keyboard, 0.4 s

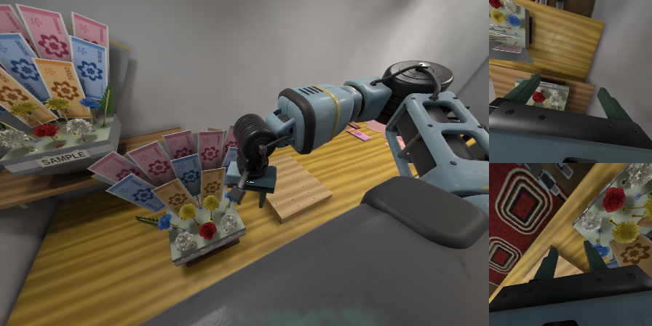R 16 378 270, -1 100 1, -99 -1 15, 50. L -535 79 200, 0 100 -1, -90 -1 -43, 110. Base. Head -26 41. Camera 649, 0 66 75, 100 0 0

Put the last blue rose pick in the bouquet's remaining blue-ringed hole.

R> d3 f3 s3
